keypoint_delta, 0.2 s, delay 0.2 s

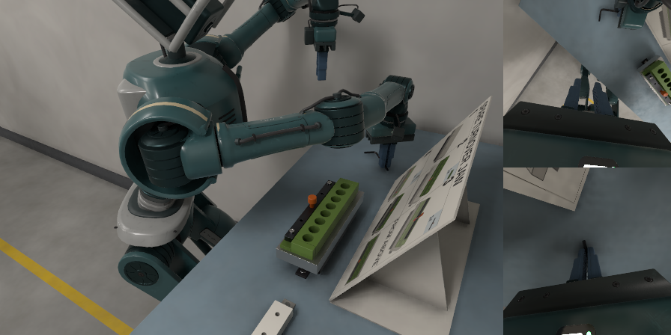R 325 569 853, -1 100 0, -100 -1 -8, 5. L 157 337 933, -1 100 1, -5 1 -100, 24. Base. Camera 586, -4 55 83, 100 6 0

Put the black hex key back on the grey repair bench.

R500506500496501500505501500 L500500500 B500500500
